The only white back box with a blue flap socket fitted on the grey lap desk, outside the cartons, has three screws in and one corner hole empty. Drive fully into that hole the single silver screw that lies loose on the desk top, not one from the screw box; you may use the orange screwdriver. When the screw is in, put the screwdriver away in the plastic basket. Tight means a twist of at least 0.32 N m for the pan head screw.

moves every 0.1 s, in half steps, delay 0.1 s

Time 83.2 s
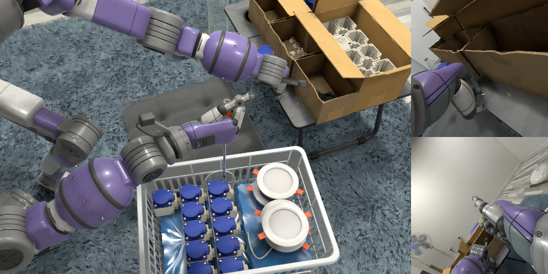C555 R506650379537500593593500463000t566595579i522543569m505543569r488540567e400671313 L546727446507600499474500403000t517464606i519447608m506456573r490460565e465653432

Lm500500498r500500498
hold
hold
L500498500
L500496500
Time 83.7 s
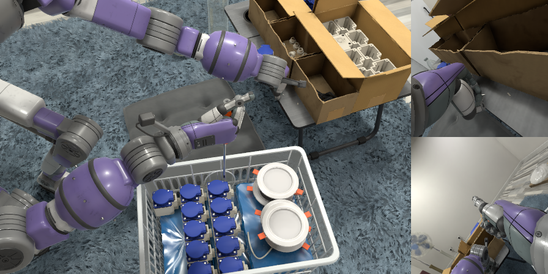C555 R506650379537500593593500463000t566595579i522543569m505543569r488540567e400671313 L546727446507600499474500403000t517464606i519448608m507456571r490460563e465653432

L502494500
L504494501
L504494501
L503496503
hold
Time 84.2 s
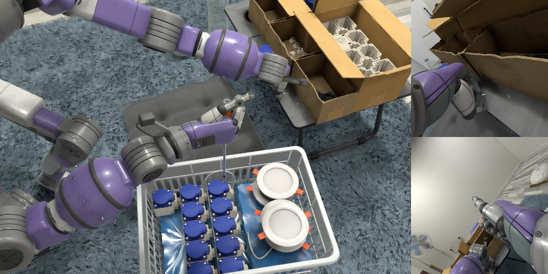C555 R506650379537500593593500463000t566595579i522543569m505543569r488540567e400671313 L547726446507600499474500403000t517464606i519448608m507456571r490460563e466652432

L502498500
hold
hold
L500502502500496500500
L499504506500490500500
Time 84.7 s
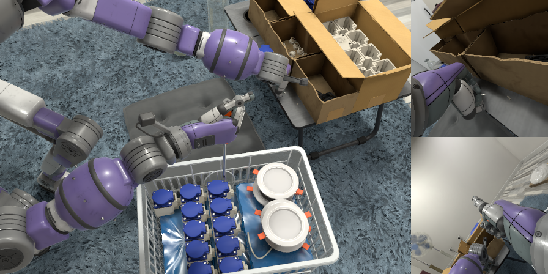C555 R506650379537500593593500463000t566595579i522543569m505543569r488540567e400671313 L547726447507600499475500403000t517464606i519448608m507456571r490460563e466652432

L499504506498488500500
L499502506498488500500
L499502504500492500500
L500504502
L500506502
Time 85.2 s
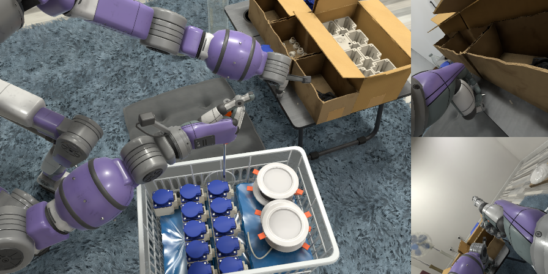C555 R506650379537500593593500463000t566595579i522543569m505543569r488540567e400671313 L547727448507600498483500401000t517464606i519448608m507456571r490460563e468651429

hold
L500502500500498500500
hold
hold
Lt500499500i500501499
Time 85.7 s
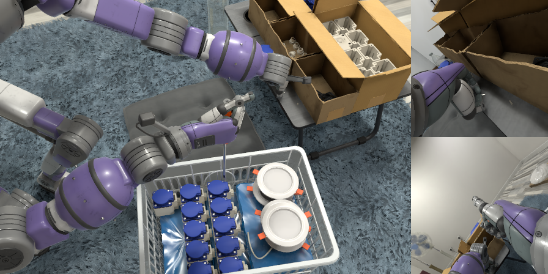C555 R506650379537500593593500463000t566595579i522543569m505543569r488540567e400671313 L547727448507600498484500401000t517464606i519448608m507456571r490460563e469651428

hold
Lt500501500i500499500
Lt500502500
Lt500503500i500498500
Lt500503500i499496500
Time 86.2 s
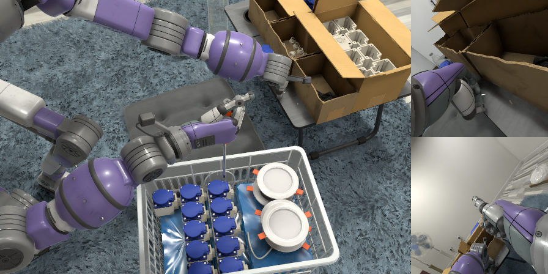C555 R506650379537500593593500463000t566595579i522543569m505543569r488540567e400671313 L547727448507600499484500401000t517466606i519447608m507456571r490460563e469651428

Lt500505500i499491500m500500502r500500502
Lt500503500
Lt501500500r500500502
Lm500500502r500500502
Lt500499500i500500499
hold
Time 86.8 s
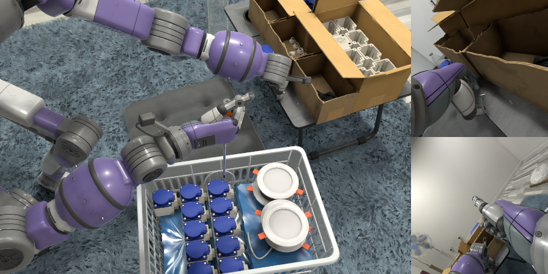C555 R506650379537500593593500463000t566595579i522543569m505543569r488540567e400671313 L547727448507600499484500401006t518468606i518438608m507456574r490460566e469651428

hold
L500500500500508492500
L500498500497514485500
L498498502495520478500
L500496502493524474500e445512566
L498498502492528470500
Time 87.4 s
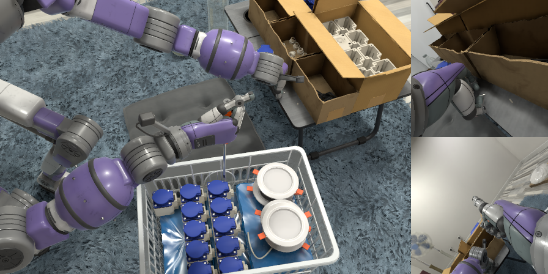C555 R506650379537500593593500463000t566595579i522543569m505543569r488540567e400671313 L547727448518598495473500404006t517468606i518438607m507456574r490460566e459655439

L498500500492528472500
L498502500493522476500
L498504502494518480500
L500504502
L500504502
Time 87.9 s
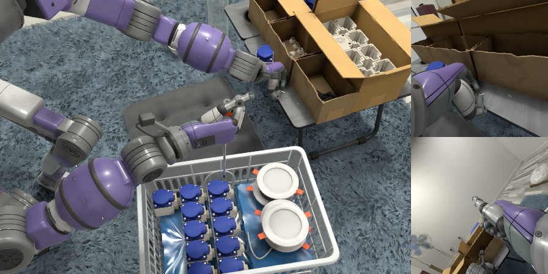C555 R506650379537500593593500463000t566595579i522543569m505543569r488540567e400670313 L547727448537592483454502411006t517468606i518438607m507456574r490460566e450655449

L500502500500500498500
hold
L500502500500500500500
hold
hold
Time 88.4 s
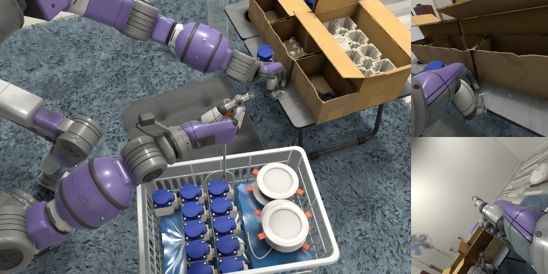C555 R506650379537500593593500463000t566595579i522543569m505543569r488540567e400671313 L547727448537591483453503412006t517468606i518438607m507456574r490460566e449656449

L498500500
hold
Lt500499500
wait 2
Lt500496500i500505500
Lt500496500
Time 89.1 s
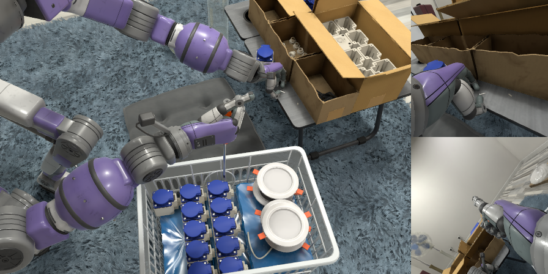C555 R506650379537500593593500463000t566595579i522543569m505543569r488540567e400671313 L547727448537591483453503412004t517467606i518439608m507456574r490460566e449656449

Lt500496500
Li501505500
hold
Lt500499500i501505500
Lt500498500i500504500
